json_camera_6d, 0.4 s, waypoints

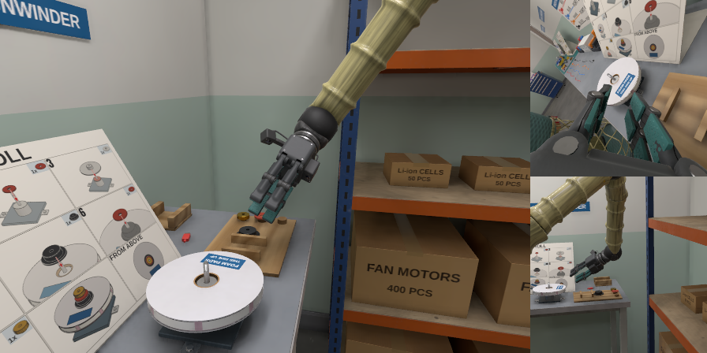R 1 49 573, -49 70 -52, -9 55 83, 34. Base. Camera 347, 0 -96 -28
{"arm": {"position": [0.001, 0.049, 0.573], "rotation": [-0.866, -0.456, 0.205, -0.094, 0.550, 0.830], "gripper": 0.034}, "base": [0.000, 0.000, 0.000]}

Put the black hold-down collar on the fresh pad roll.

{"arm": {"position": [-0.010, 0.042, 0.604], "rotation": [-0.905, -0.397, -0.154, -0.299, 0.335, 0.894], "gripper": 0.034}, "base": [0.000, 0.000, 0.000]}
